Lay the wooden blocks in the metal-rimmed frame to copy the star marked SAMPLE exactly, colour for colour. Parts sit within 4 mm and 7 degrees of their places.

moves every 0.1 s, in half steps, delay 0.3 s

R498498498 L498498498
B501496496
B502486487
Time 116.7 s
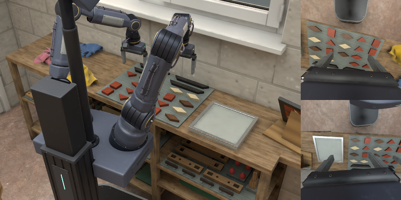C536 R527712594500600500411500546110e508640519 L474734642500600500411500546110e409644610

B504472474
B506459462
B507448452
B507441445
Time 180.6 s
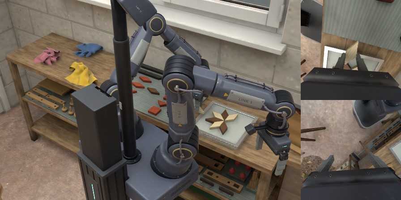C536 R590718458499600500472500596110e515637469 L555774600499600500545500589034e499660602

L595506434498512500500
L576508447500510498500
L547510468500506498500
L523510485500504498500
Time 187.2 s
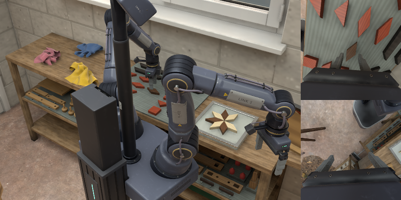C536 R590717458499600500472500596110e516637469 L496777659500600500532500595046e458660622

L500528498
L500528498
L500522498
L498514498
hold
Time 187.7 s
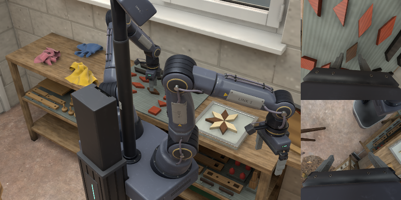C536 R590717458499600500472500596110e516637469 L496781658500600500532500595046e460662624

hold
L498498498500502500483
hold
hold
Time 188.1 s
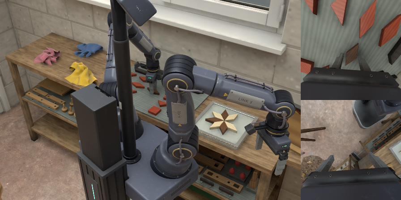C536 R590717458499600500472500596110e516637469 L496784658500600500532500595046e461664625

hold
hold
hold
hold
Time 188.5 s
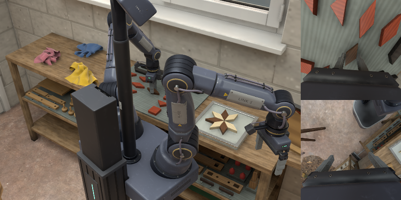C536 R590717458499600500472500596110e516637469 L496784658500600500533500594034e461664626

L500498500500500500493
hold
L500500498500500500504
L498500498
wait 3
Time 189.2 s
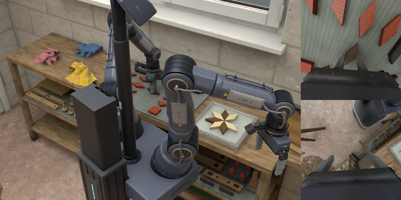C536 R590717458499600500472500596110e516637469 L496784658500600500533500594034e461664626

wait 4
L498496498
L500490498
L506474496500498500500
L515462489
L535456472500494500500
L560458453500490500500
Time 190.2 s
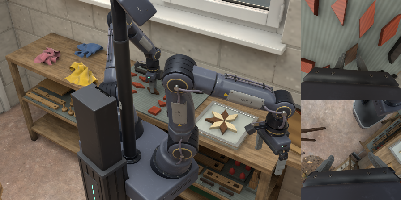C536 R590717458499600500472500596110e516637469 L496783658500600499533501594034e461664625

L587468434500488500500
L604482420500486500500
L610492415500484500500
L610498415500484500500
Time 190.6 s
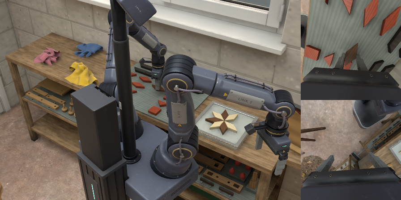C536 R590717458500600500472500596110e515637469 L506775651500600500528500596034e462659620

L612498415500484498500
L612500415500484498500
L610498417500484498500
L610498415500484500500
